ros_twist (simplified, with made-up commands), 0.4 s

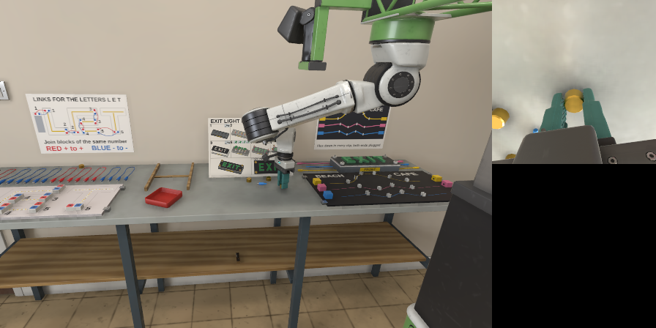R 677 181 26, 0 0 -100, -96 -27 0, 24. Base. Camera -379 474 537, 93 -11 -36, -11 -99 2

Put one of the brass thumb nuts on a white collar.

twist: {linear: {x: 0.005, y: -0.008, z: 0.160}, angular: {x: 0.00, y: 0.00, z: 0.05}}
gripper: {position: 0.000}
cmd_vel: {linear: {x: 0.000, y: 0.000}, angular: {z: 0.000}}
